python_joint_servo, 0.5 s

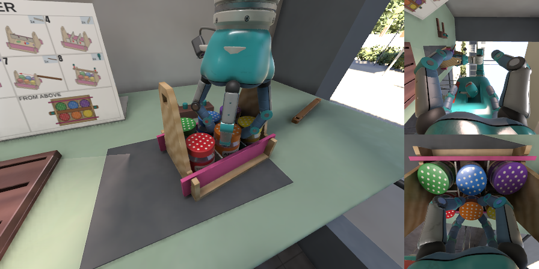R joints 82 52 -80 134 -94 80 46, 300 -142 59, -3 2 -100, -61 -79 0, 35, tips 0 -24 122, 23 0 121, 0 25 122, -26 0 123. L joints 25 95 -42 111 12 57 -70, 388 290 213, 18 -98 -1, 70 12 70, 91, tips 0 53 123, 52 0 123, 0 -52 124, -53 0 123. Torso joints 398. Base. Head -24 38. Camera 156 -35 185, 72 -32 -62, -40 -92 0
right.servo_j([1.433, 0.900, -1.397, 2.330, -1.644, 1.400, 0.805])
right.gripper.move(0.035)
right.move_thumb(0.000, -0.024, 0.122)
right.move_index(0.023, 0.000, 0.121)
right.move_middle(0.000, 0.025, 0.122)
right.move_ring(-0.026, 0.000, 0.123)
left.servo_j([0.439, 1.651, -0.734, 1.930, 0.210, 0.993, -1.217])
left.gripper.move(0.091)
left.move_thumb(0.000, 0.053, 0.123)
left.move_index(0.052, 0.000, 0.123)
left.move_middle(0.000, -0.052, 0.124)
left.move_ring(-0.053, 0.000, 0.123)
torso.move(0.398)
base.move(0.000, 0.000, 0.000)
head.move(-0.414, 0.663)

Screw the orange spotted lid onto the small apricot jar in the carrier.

right.servo_j([1.426, 0.897, -1.403, 2.327, -1.657, 1.396, 0.804])
right.gripper.move(0.041)
right.move_thumb(0.000, -0.027, 0.122)
right.move_index(0.025, 0.000, 0.122)
right.move_middle(0.000, 0.028, 0.122)
right.move_ring(-0.028, 0.000, 0.123)
left.gripper.move(0.092)
left.move_middle(0.000, -0.052, 0.123)
